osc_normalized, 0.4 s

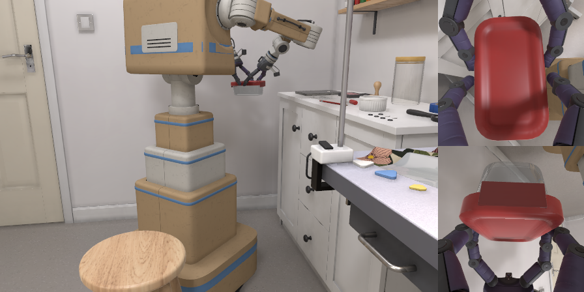R 431 -61 869, 1 67 -74, -100 0 -2, 91, tips 0 -54 147, 0 53 147. L 430 -29 872, 1 -56 -83, -100 1 -2, 101, tips 0 59 146, 0 -59 147. Camera -1031 -978 979, 77 59 -24, 61 -79 -2

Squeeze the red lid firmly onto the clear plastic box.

[0.000, 0.000, 0.000, 0.000, 0.000, 0.000, -0.21, 0.000, 0.000, 0.000, 0.000, 0.000, 0.000, 0.000, 0.000, 0.000, 0.000, 0.000, 0.000, -0.89, 0.000, 0.011, 0.001, 0.000, -0.017, 0.000]
